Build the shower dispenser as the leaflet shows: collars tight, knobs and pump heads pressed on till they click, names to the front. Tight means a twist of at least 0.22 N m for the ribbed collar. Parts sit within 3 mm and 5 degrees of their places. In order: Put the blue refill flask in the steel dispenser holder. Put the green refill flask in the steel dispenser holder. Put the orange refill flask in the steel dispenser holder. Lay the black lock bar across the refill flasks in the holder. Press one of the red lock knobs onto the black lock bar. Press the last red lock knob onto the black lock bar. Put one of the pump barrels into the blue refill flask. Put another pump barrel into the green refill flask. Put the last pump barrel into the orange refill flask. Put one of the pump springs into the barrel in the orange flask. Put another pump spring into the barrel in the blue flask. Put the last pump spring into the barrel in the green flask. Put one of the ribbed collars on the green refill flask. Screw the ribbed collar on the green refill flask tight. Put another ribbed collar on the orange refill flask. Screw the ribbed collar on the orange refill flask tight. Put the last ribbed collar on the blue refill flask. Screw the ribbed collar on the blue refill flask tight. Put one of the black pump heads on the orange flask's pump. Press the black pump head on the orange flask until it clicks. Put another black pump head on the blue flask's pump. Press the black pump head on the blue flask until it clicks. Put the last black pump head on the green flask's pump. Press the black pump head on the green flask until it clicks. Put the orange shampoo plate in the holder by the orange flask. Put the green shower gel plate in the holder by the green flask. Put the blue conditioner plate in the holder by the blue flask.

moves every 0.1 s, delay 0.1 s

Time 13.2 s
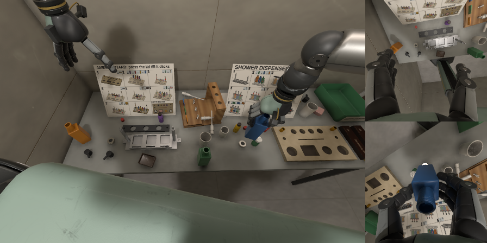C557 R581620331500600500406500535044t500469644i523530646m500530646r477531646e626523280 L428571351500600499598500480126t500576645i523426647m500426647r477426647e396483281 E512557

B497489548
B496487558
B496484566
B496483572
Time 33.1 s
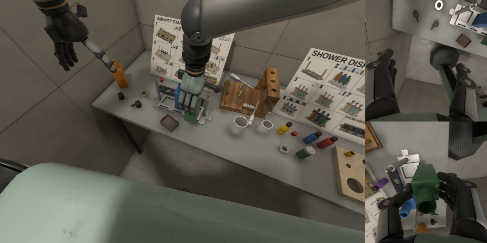C557 R512606348500600500459500409044t500469644i523530647m500531647r477531647e564501300 L429571351500600499598500480126t500576645i523426647m500426647r477426647e397483283 E512557

R516505538501498500500e490514509
R513507525e494513507
R508508513
R504505505
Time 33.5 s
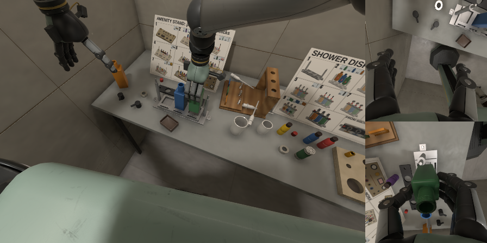C557 R516609360500600500461500408044t500469644i523530647m500531647r477531647e561506303 L428571351500600499598500480126t500576645i523426647m500426647r477426647e397483282 E512557

R502502502
hold
hold
hold
hold
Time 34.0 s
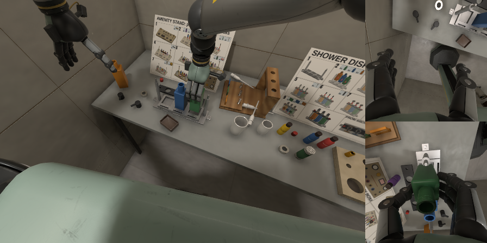C557 R517610361500600500460500408044t500469644i523530647m500531647r477531647e561507303 L428571351500600499598500480126t500576645i523426647m500426647r477426647e397483282 E512557

R499499497
R498500497
R499504498e498510506
R500508498e501513507
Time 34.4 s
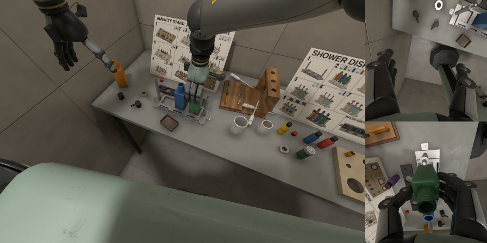C557 R516610361500600500460500408044t500469644i523530647m500531647r477531647e560507304 L428571351500600499598500480126t500576645i523426647m500426647r477426647e397483282 E512557

R501509498e500511506
R502508499500500500500
R501507498
R500507498
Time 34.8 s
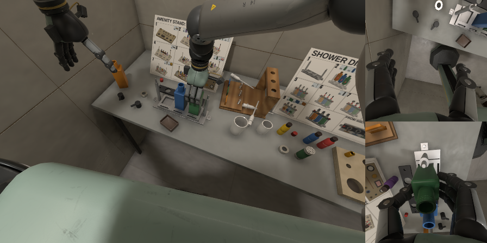C557 R516615361500600500460500408044t500469644i523530647m500531647r477531647e561511306 L428571351500600499598500480126t500576645i523426647m500426647r477426647e397483282 E512557

R501506499
R501505499
R501503499
R501501498
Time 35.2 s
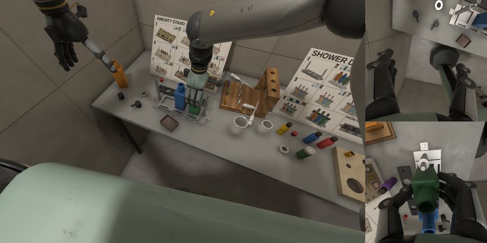C557 R516617361500600500460500408044t500469644i523530647m500531646r477531647e561513306 L428571351500600499598500480126t500576645i523426647m500426647r477426647e397483282 E512557

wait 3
Rt500512498i500493499m500493499r500493499
Rt500501500i500499500m500499500r500499500
Rt500499500i500501500m500501500r500501500
hold
Rt500500499i500501500m500501500r500501500
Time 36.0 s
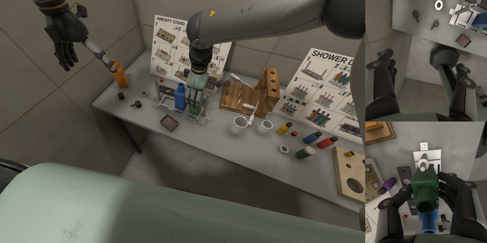C557 R516617361500600500460500408048t500466645i523532647m500532647r477532647e561513307 L428571351500600499598500480126t500576645i523426647m500426647r477426647e397483282 E512557

R501500499i500501500m500501500r500501500
Rt500496500i500505500m500505500r500505500
Rt500491500i500508500m500508500r500508500
Rt500491501i500508500m500508500r500508500
hold
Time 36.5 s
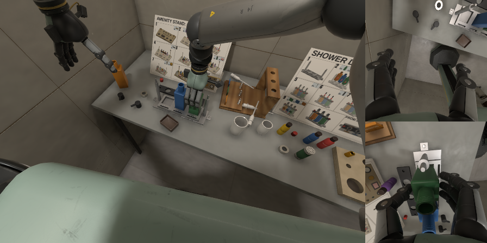C557 R516618361500600500460500408061t500460645i523539647m500539647r477539647e561513307 L428571351500600499598500480126t500576645i523426647m500426647r477426647e397483282 E512557

Rt500497500
Rt500499500
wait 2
R501489499
R501478499
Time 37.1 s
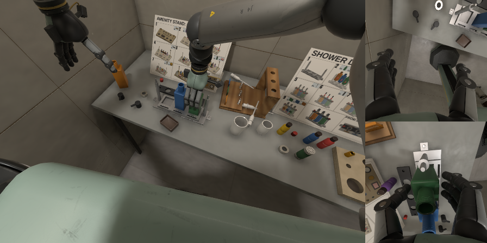C557 R516618361500600500460500408066t500457645i523541647m500541647r477541647e561513307 L428571351500600499598500480126t500576645i523426647m500426647r477426647e397483282 E512557

R506468497
R512463495
R524466492
R535472490
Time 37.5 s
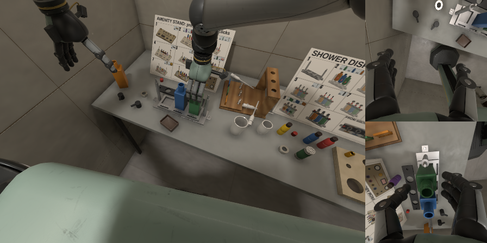C557 R520603360500600501460501408066t500457645i523541647m500541647r477541647e567503301 L428571351500600499598500480126t500576645i523426647m500426647r477426647e397483282 E512557

R540477489
R542479488e528483483
R542480488e527484481
R541479488e526486481
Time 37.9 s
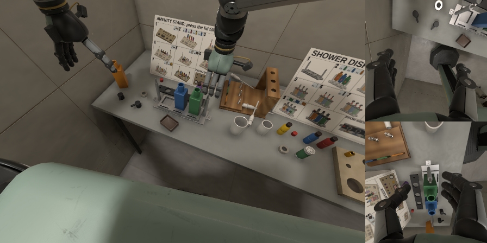C557 R537593355500600500460501408066t500457645i523541647m500541647r477541647e581495293 L428571351500600499598500480126t500576645i523426647m500426647r477426647e396483282 E512557

R538480488e526490483
R535483489e526497488
R528487492
R519491495
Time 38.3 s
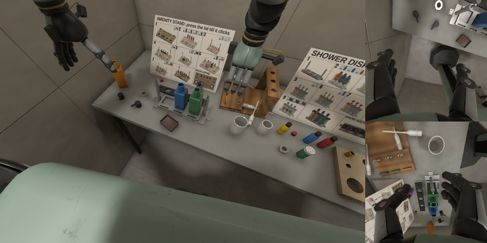C557 R553586351500600501460501408066t500457645i523541647m500541647r477541647e592493287 L428571351500600499598500480126t500576645i523426647m500426647r477426647e396483283 E512557

R509495497
R503498498
hold
hold
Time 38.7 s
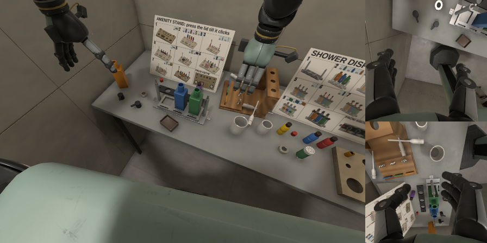C557 R556584351500600500460500408066t500457645i523541647m500541647r477541647e593492286 L428572351500600499598500480126t500576645i523426647m500426647r477426647e396483283 E512557

hold
R501500498500500501500 B500501493
B500503481
B499505469
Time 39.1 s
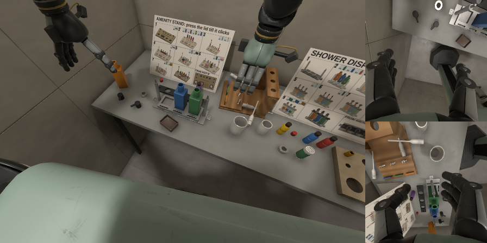C557 R556584350500600500460500408066t500457645i523541647m500541647r477541647e594492285 L428572351500600499598500480126t500576645i523426647m500426647r477426647e397483284 E512557

R501499499 B499507457
B499509446
B499511437
B499512432
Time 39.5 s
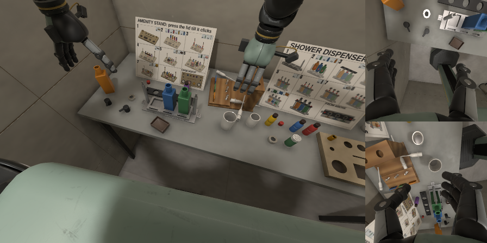C557 R556584350500600500460500408066t500457645i523541647m500541647r477541647e595492283 L428572351500600499598500480126t500576645i523426647m500426647r477426647e397483285 E512557

B499513427
B499513425
B499512426
B499512428
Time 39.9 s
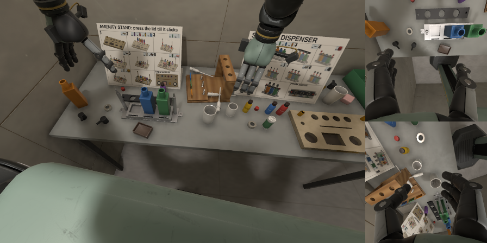C557 R556584350500600500460500408066t500457645i523541647m500541647r477541647e595492283 L428572351500600499598500480126t500576645i523426647m500426647r477426647e398483286 E512557

B499511435
B500510442
B500508452
B499506463
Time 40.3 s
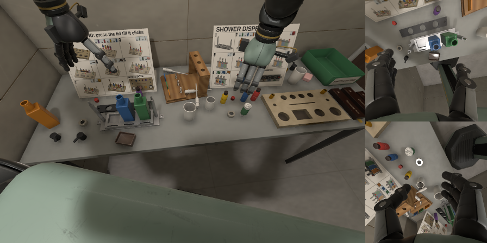C557 R556584350500600500460500408066t500457645i523541647m500541647r477541647e594492284 L428571351500600499598500480126t500576645i523426647m500426647r477426647e397483284 E512557

B499504475
B500502489
hold
hold
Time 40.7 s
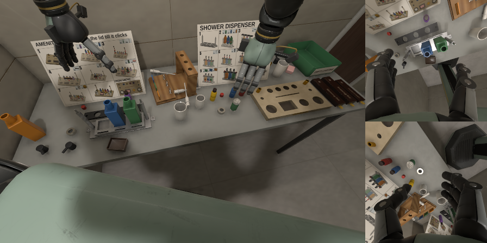C557 R556584350500600500460500408066t500457645i523541647m500541647r477541647e594492286 L428571351500600499598500480126t500576645i523426647m500426647r477426647e396483283 E512557

hold
hold
E501500
E514499
E542497
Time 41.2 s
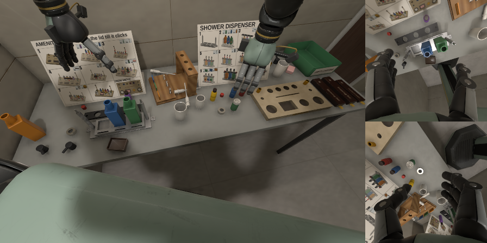C557 R557584350500600500460500408066t500457645i523541647m500541647r477541647e594492285 L429572351500600499598500479126t500576645i523426647m500426647r477426647e397483283 E512557

E575495
E600493
E606493
E591494
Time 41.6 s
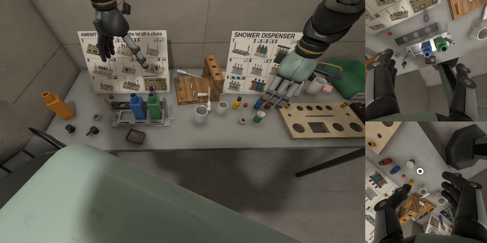C555 R590585327500600500433500425066t500457645i523541647m500541647r477541647e605492254 L469572368500600499587500450126t500576645i523426647m500426647r477426647e417484313 E530556

E560496
hold
hold
hold
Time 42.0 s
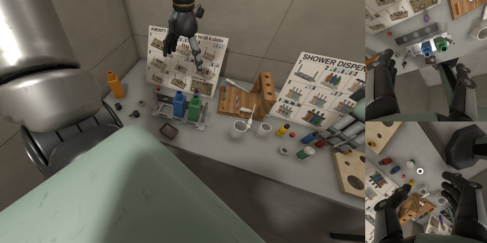C554 R611585301500600500416500445066t500457645i523541647m500541647r477541647e607493226 L505572372500600499571500429126t500576645i523426647m500426647r477426647e440484332 E545555

hold
hold
hold
L491502501500493501500t500498500i500502500m500502500r500502500
L482505505500485502500t500495500i500505500m500505500r500505500
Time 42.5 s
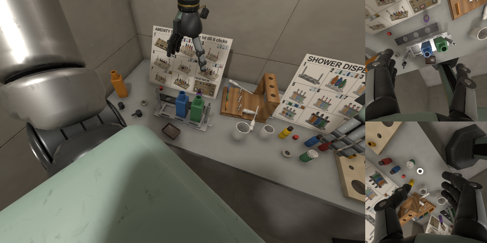C554 R612585300500600500416500446066t500457645i523541647m500541647r477541647e607493226 L504573372499600499573500432126t500575645i523427647m500427647r477427647e440484333 E545555

L473508509500477503500t500492500i500508500m500508500r500508500
L468510512500472504500t500490500i500509500m500509500r500509500
L465511512500469505500t500490500i500510500m500510500r500510500
L463511513501468506500t500492500i500510500m500510500r500510500e495505503
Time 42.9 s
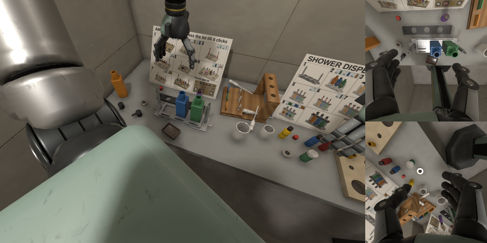C554 R612585300500600500416500446066t500457645i523541647m500541647r477541647e607493225 L491577377494600497594505466109t500565645i523438647m500438647r477438647e436488334 E545555

L463511513502468506500t500493500i500511500m500511500r500511500e497501500
L463511512503468506500t500494500i500511500m500511500r500511500e496503501
L463511512503469506500t500494500i500511500m500511500r500511500e498502501
L463512513504469506500t500493500i500504500m500504500r500504500e501501501
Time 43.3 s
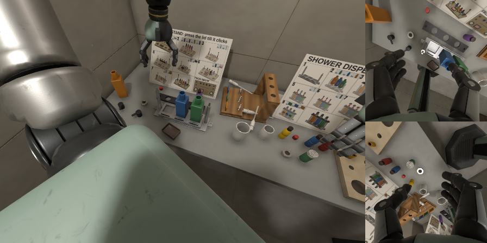C554 R612585300500600500416500446066t500457645i523541647m500541647r477541647e607493226 L474583383487599496598514514089t500557646i523451647m500451647r477451647e433489334 E545555

L463511513504469506500t500492499i500504500m500504500r500504500e500504504
L463511513505468506500t500491499i500503500m500503500r500503500e501503504
L463511513506468507500t500500499i500502500m500502500r500502500e504502504
L463511513506469507500t500493501i500507500m500507500r500507500e502506507
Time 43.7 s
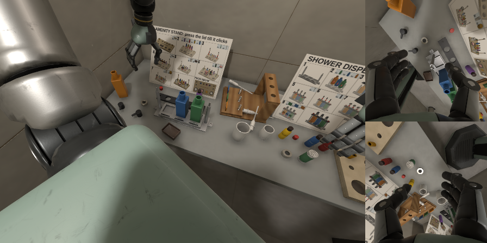C554 R612585300500600500416500446066t500457645i523541647m500541647r477541647e607493225 L458588390480598495578519559078t500550645i523455647m500455647r477455647e432490335 E545555

L464511512506470507500t500499500i500501500m500501500r500501500e500509509
L463512512507469507500t500496500e504506508
L463512512507469507500t500493500i500502500m500502500r500502500e504507508
L463510513508470507500t500500499i500499500m500499500r500499500e501511510
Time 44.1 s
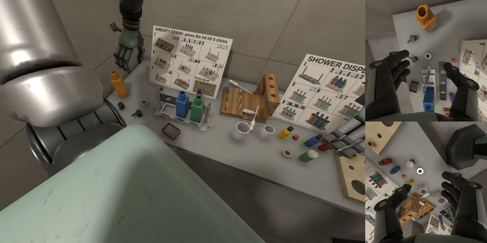C554 R612585300500600500416500446066t500457645i523541647m500541647r477541647e607493225 L442594396473596492540518590072t500546645i523457647m500457647r477457647e432494338 E545555

L463511513509470507500t500499500i500501500m500501500r500501500e499513511
L463511512509470507500i500499500m500499500r500498500e505510510
L465511512509472507500i500499500m500499500r500499500e506510511
L469510511509475507500
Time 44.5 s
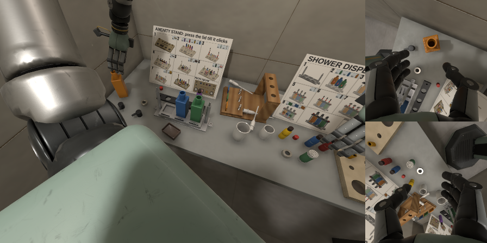C554 R612585300500600500416500446066t500457645i523541647m500541647r477541647e607493225 L425599402467594491495508600071t500545645i523457647m500457647r477457647e433498342 E545555

L479510507507482505500
L488510503504490503500
L494506500502496501500
L497503499501498500500
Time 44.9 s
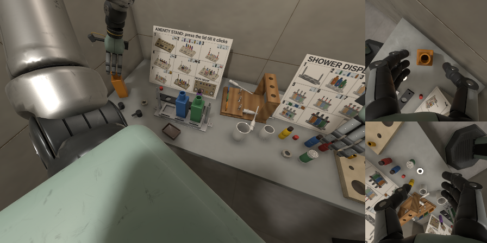C555 R612585300500600500416500446066t500457645i523541647m500541647r477541647e607493225 L419604404464593491476501597071t500545645i523457647m500457647r477457647e432503345 E545555

hold
hold
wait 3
L501497497
hold
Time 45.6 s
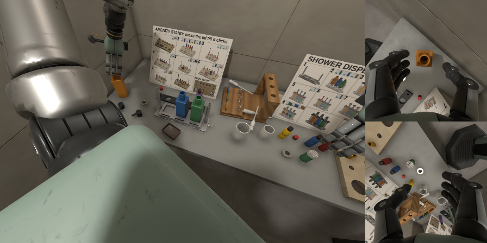C554 R612585300500600500416500446066t500457645i523541647m500541647r477541647e607493225 L419604405464593491476500597071t500545645i523457647m500457647r477457647e431503345 E545555

hold
hold
L500510497
L499521496500501501500
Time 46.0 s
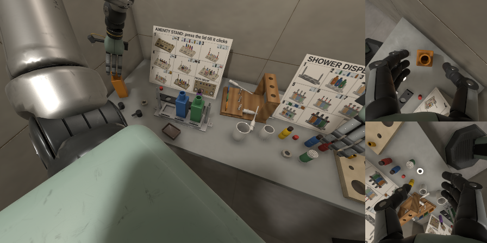C554 R612585300500600500416500446066t500457645i523541647m500541647r477541647e607493225 L419604404464593491476500597071t500545645i523457647m500457647r477457647e431504345 E545555

L497529496
L496532496
L496528497
L496520497
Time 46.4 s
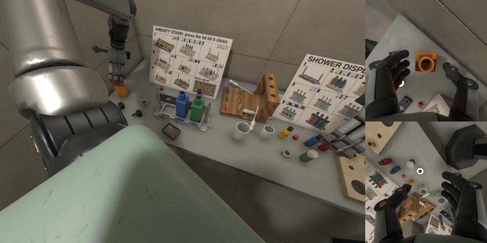C554 R612585300500600500416500446066t500457645i523541647m500541647r477541647e607493225 L418617403463592491476501597071t500545645i523457647m500457647r477457647e429510348 E545555

L498510498
L499502498
L500498498501500500500
hold
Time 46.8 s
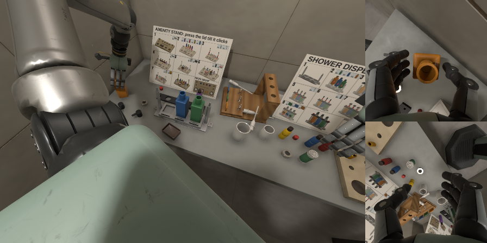C554 R612585300500600500416500446066t500457645i523541647m500541647r477541647e607493225 L417621403463593491477500597071t500545645i523457647m500457647r477457647e428512349 E545555

hold
Lt500499500i500502500m500502500r500502500
Lt500495500i500505500m500505500r500505500
Lt500492500i500508500m500508500r500508500
Lt500489500i500510500m500510500r500510500
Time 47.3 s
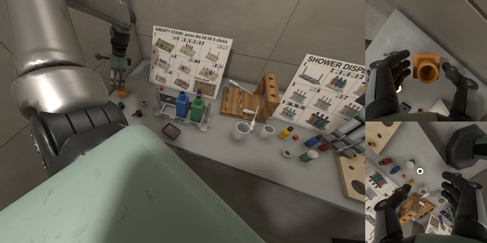C554 R612585300500600500416500446066t500457645i523541647m500541647r477541647e607493225 L417621403463593491476500597064t500542645i523461647m500461647r477461647e428512348 E545555

Lt500488500i500511500m500511500r500511500
Lt500492500i500506500m500506500r500506500
Lt500493499i500504499m500504499r500504499
Lt500485496i500507498m500508498r500508498
Lt500477493i500512497m500512497r500512497
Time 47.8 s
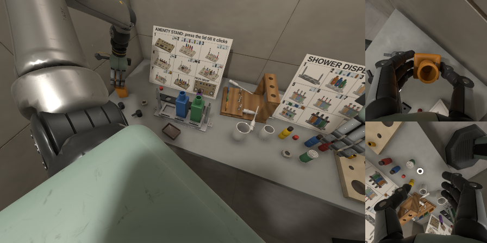C554 R612585300500600500416500446066t500457645i523541647m500541647r477541647e607493225 L417621403463593491476500597046t500533645i523469646m500469647r477469647e428512348 E545555

Lt500476492i500512497m500512497r500512497
Lt500476492i500513497m500514497r500514497
Li500514497
Lt500477493
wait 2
L501487497
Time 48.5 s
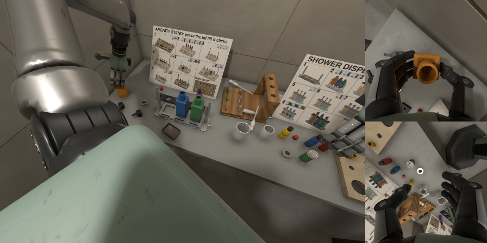C554 R612585300500600500416500446066t500457645i523541647m500541647r477541647e607493225 L417621403463593491476500597044t500532644i523470646m500470646r477470646e428512348 E545555

L504476495500501500500
L513469487500504499500
L522470477500507499500
L529476471500508500500
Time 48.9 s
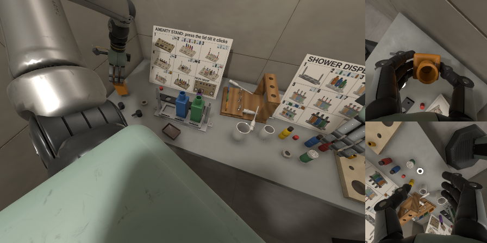C555 R612585300500600500416500446066t500457645i523541647m500541647r477541647e607493225 L421612399464593493481500598044t500532644i523470646m500470646r477470646e427503342 E545555

L533484467500509499500
L536492466500510499500
L537497465500511499500
L536500464499511500500
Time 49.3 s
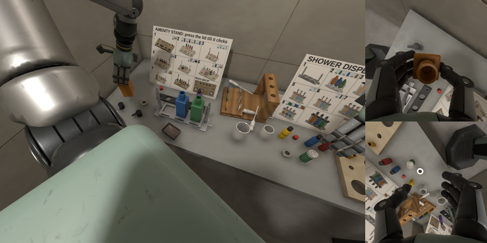C554 R612585300500600500416500446066t500457645i523541647m500541647r477541647e607493226 L436606386464593499495499600044t500532644i523470646m500470646r477470646e425497337 E545555

L537499464499511500500
L537499464500511500500e512492500
L537499464500510500500e516492502
L537499464500510500500e519493504
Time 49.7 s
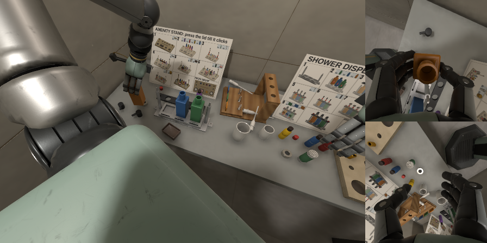C554 R612585300500600500416500446066t500457645i523541647m500541647r477541647e607493226 L452606370463593505513499599044t500532644i523470646m500470646r477470646e429493336 E545555

L538499465499511500500e524492505
L539499465499511500500e531491506
L539500470499510500500e531498511
L537502492500508500500e531506517
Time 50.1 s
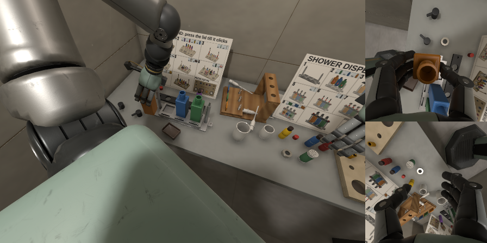C554 R612585300500600500416500446066t500457645i523541647m500541647r477541647e607493226 L468606356464593511529500596044t500532644i523470646m500470646r477470646e441490339 E545555

L533505517500506500500e532508517
L526506533
L519506536e518512513
L511506527e507517514
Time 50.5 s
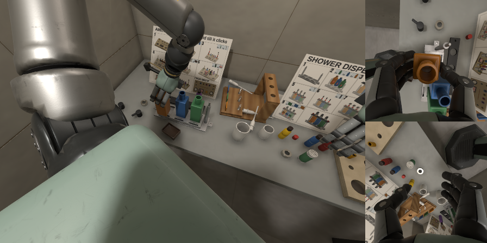C554 R612585300500600500416500446066t500457645i523541647m500541647r477541647e607493226 L481609364464592513535500594044t500532644i523470646m500470646r477470646e452494345 E545555

L505507515e503514511
L501505506
L501502501
hold
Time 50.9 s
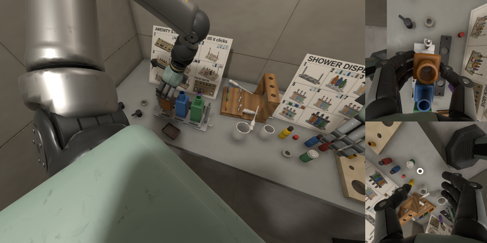C554 R612585300500600500416500446066t500457645i523541647m500541647r477541647e607493225 L484611371465593513535500594044t500532644i523470646m500470646r477470646e453498348 E545555

hold
hold
hold
hold
L500499498499500500500
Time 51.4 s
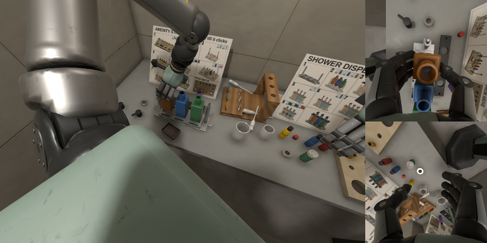C554 R612585300500600500416500446066t500457645i523541647m500541647r477541647e607493225 L484612371465593513535500594044t500532644i523470646m500470646r477470646e453498348 E545555

L500500498498500499500
L499504498
L499508499
L500509499
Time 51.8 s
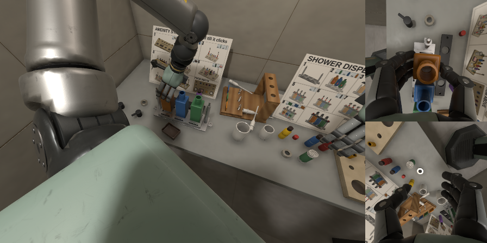C554 R612585300500600500416500446066t500457645i523541647m500541647r477541647e607493225 L484613371466593512535501594044t500532644i523470646m500470646r477470646e453499349 E545555

L501507499
L500507498
L500507498
L500506499
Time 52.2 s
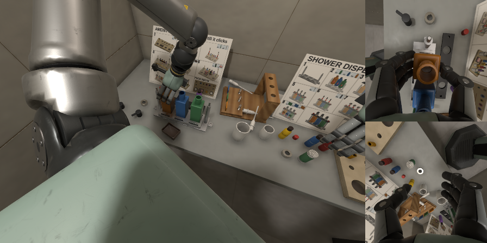C554 R612585300500600500416500446066t500457645i523541647m500541647r477541647e607493225 L484617371466593512535501594044t500532644i523470646m500470646r477470646e454501351 E545555

L500504499
L500502498
L500501498
hold
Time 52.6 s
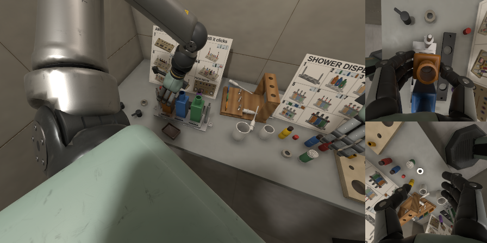C554 R612585300500600500416500446066t500457645i523541647m500541647r477541647e607493225 L484619371466593512535501594044t500532644i523470646m500470646r477470646e455502351 E545555

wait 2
Lt500488497i500507499m500507499r500507499
Lt500501500i500501500m500501500r500501500
Li500499500m500499500r500499500
hold
Lt500499500i500499500m500499500r500499500
Lt500501500i500499500m500499500r500499500
Lt500505500i500495500m500495500r500495500
Lt500510500i500491500m500491500r500491500
